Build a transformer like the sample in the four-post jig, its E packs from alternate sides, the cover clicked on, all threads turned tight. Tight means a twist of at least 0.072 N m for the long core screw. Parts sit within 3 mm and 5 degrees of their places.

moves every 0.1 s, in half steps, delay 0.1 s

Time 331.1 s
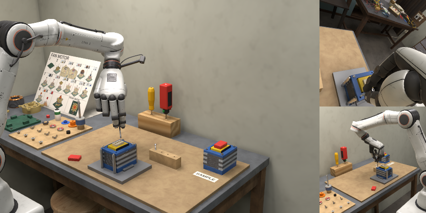C519 R460630589500600501503501400000t521558676i533573678m509572678r486558586l469557578e393546541

R499500497501500503500
hold
hold
R498504499
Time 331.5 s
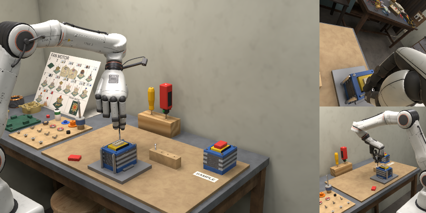C519 R460631588496600501502501400000t521558676i533573678m509572678r486558586l469557578e394546542

R498508499
R500510500
R501508498
R499506497
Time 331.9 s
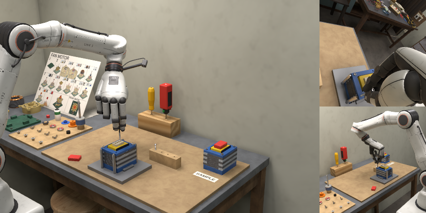C519 R460633589496600501503501400000t521558676i533573678m509572678r486558586l469557578e394547542

hold
hold
hold
R499506497
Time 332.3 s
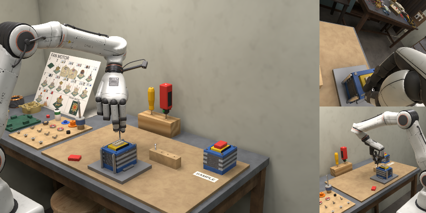C519 R460634589496600501503501400000t521558676i533573678m509572678r486558586l469557578e394547542

R499516497
R499526497
R499528497
R499522497
